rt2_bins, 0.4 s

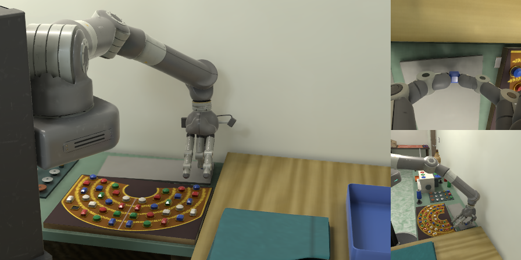R 689 212 38, -7 -15 -99, -81 -57 14, 10, tips 0 -20 158, 30 121 161, 0 13 161, -30 118 163. Base. Camera -590 -1088 892, 64 67 -37, 73 -68 2

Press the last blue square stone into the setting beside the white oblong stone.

0 63 137 136 128 127 185 242 128 128 128 128 128 128 128 128 128 128 128 128 128 128 128
